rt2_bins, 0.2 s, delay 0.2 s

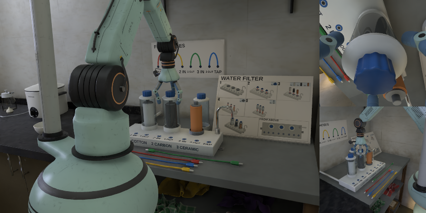R 485 229 194, 2 2 -100, 84 -54 0, 84, tips 0 -50 146, 43 25 147, -43 25 146. Base. Camera -372 -605 495, 66 70 -27, 71 -70 -6

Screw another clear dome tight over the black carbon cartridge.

0 128 128 128 129 128 206 104 128 128 128 128 128 128 128 128 128 128 128 128
